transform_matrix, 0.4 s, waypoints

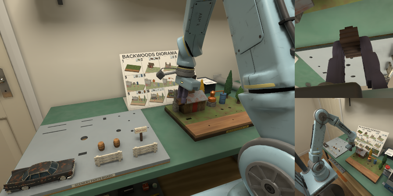R 468 -37 127, 0 14 -99, -100 -3 0, 19. Base. Camera -37 244 370, 88 -26 -39, -29 -96 -3
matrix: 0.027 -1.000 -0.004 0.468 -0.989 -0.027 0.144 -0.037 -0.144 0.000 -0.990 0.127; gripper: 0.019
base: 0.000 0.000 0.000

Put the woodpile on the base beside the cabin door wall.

matrix: 0.029 -1.000 -0.004 0.475 -0.990 -0.029 0.139 -0.079 -0.139 0.000 -0.990 0.082; gripper: 0.015
